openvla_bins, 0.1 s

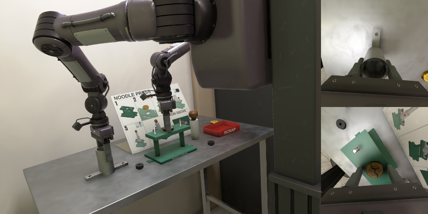R 30 86 1063, 12 97 20, -9 -19 98, 67. L -214 190 946, 11 97 20, -57 -10 82, 58. Base. Camera 421, -11 -97 -20

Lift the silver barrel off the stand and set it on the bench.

128 128 128 128 128 128 71 128 131 129 128 128 127 191 128 128 128
